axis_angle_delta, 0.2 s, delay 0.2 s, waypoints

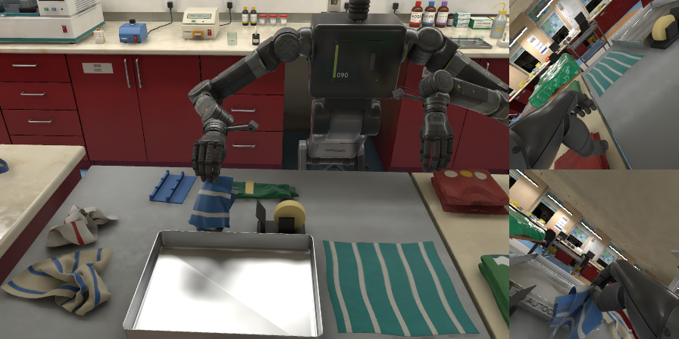R 555 -404 959, 71 0 -71, 71 0 71, 0, tips 15 49 120, 17 62 126, 3 57 125, -13 53 122, -27 55 109. L 393 161 927, 14 -2 -99, -98 13 -14, 62, tips 15 -8 124, 21 -85 125, 4 -85 125, -13 -86 122, -28 -88 109. Base. Camera 1460 -261 1520, -86 -4 -51, -5 100 0

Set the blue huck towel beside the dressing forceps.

right position: -0.5 0.0 -1.5; thumb: 0.4 2.2 -1.3; index: 0.3 -2.3 -0.9; middle: 0.1 -0.9 -0.4; ring: 0.0 0.0 0.0; little: 0.0 0.0 0.0
left position: 0.0 0.0 0.0; rotation: 0.16 0.98 -0.14 0.6; gripper: 6.3; thumb: -0.1 -0.1 0.0; index: 0.0 0.0 0.0; middle: 0.0 0.0 0.0; ring: 0.0 0.0 0.0; little: 0.0 0.0 0.0
base: 0.0 0.0 0.0
